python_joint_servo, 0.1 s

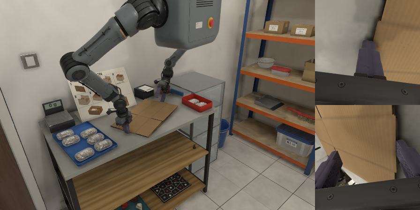R joints 48 45 -101 72 -33 28 -78, 364 -205 55, -15 67 -72, 15 -71 -69, 94. L joints 45 45 -109 97 -31 -30 -41, 275 197 14, 3 -15 -99, 21 -96 16, 0. Torso joints 668. Base. Camera -598 872 714, 61 -66 -44, -75 -66 -3
right.servo_j([0.841, 0.791, -1.762, 1.260, -0.583, 0.487, -1.365])
right.gripper.move(0.094)
left.servo_j([0.793, 0.780, -1.900, 1.690, -0.539, -0.516, -0.718])
left.gripper.move(0.000)
torso.move(0.668)
base.move(0.000, 0.000, 0.000)

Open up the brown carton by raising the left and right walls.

right.servo_j([0.851, 0.816, -1.750, 1.321, -0.592, 0.463, -1.345])
left.servo_j([0.792, 0.775, -1.897, 1.690, -0.528, -0.508, -0.722])
